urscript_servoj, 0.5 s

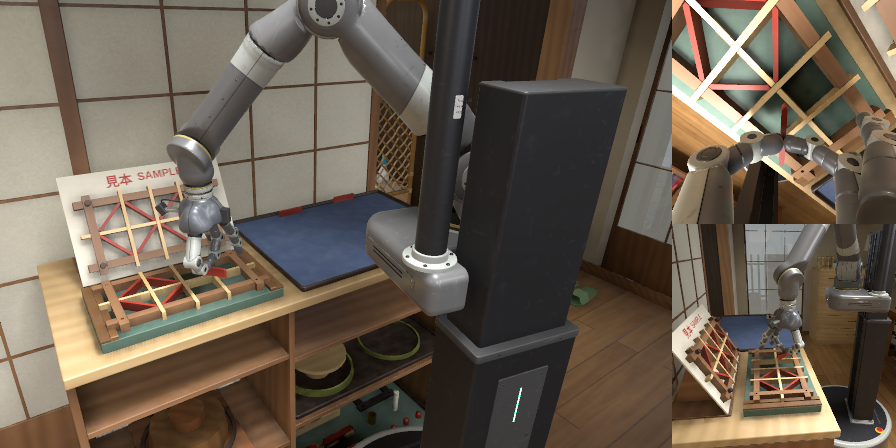R joints -69 39 -12 102 -5 47 76, 346 467 888, 3 -3 -100, 82 -57 4, 0, tips 0 -13 158, 30 101 173, 0 10 160, -30 102 173. Torso joints 777. Base. Camera -650 575 1432, 84 -36 -41, -38 -93 3
servoj([-1.1993, 0.6734, -0.2027, 1.7884, -0.0802, 0.8199, 1.3332])
rq_move(255)
set_thumb([0.000, -0.013, 0.158])
set_index([0.030, 0.101, 0.173])
set_middle([0.000, 0.010, 0.160])
set_ring([-0.030, 0.102, 0.173])
set_torso([0.777])
set_base([0.000, 0.000, 0.0000])

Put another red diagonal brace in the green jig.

servoj([-1.1990, 0.7057, -0.1838, 1.7798, -0.0631, 0.7788, 1.3309])
set_thumb([0.000, 0.001, 0.148])
set_index([0.030, 0.096, 0.175])
set_middle([0.000, -0.012, 0.145])
set_ring([-0.030, 0.097, 0.175])
set_base([0.000, 0.000, 0.0002])
